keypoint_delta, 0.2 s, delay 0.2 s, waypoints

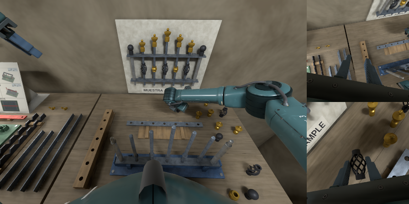R 160 502 487, 41 80 44, 72 2 -69, 37. L -376 140 375, 19 90 39, 90 0 -44, 33. Base. Head 0 43. Camera 561, 0 69 73, 100 0 0

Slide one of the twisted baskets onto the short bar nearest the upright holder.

R509488506496509488475516495 L500499501499501499499501498 B500500500
